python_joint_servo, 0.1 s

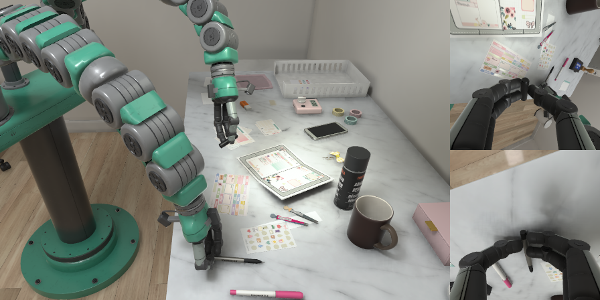R joints -18 24 20 8 -6 19 -122, 851 -322 757, 28 2 -96, -22 98 -4, 4, tips 0 -11 129, 12 10 130, -12 8 129. L joints -54 17 29 9 -7 19 135, 789 -80 905, 30 -44 -85, 61 -60 52, 6, tips 0 12 145, 12 -12 146, -12 -12 146. Camera 1047 -738 1364, -31 76 -58, 92 38 1
right.servo_j([-0.318, 0.413, 0.345, 0.143, -0.101, 0.333, -2.123])
right.gripper.move(0.004)
right.move_thumb(0.000, -0.011, 0.129)
right.move_index(0.012, 0.010, 0.130)
right.move_middle(-0.012, 0.008, 0.129)
left.servo_j([-0.943, 0.291, 0.504, 0.165, -0.127, 0.335, 2.351])
left.gripper.move(0.006)
left.move_thumb(0.000, 0.012, 0.145)
left.move_index(0.012, -0.012, 0.146)
left.move_middle(-0.012, -0.012, 0.146)

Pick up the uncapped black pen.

right.servo_j([-0.320, 0.391, 0.359, 0.172, -0.163, 0.314, -2.105])
right.gripper.move(0.001)
right.move_thumb(0.000, -0.010, 0.128)
right.move_index(0.012, 0.008, 0.129)
right.move_middle(-0.012, 0.009, 0.129)
left.servo_j([-0.943, 0.290, 0.504, 0.166, -0.129, 0.334, 2.352])
left.gripper.move(0.000)
left.move_thumb(0.000, -0.004, 0.138)
left.move_index(0.012, 0.001, 0.140)
left.move_middle(-0.012, 0.001, 0.140)
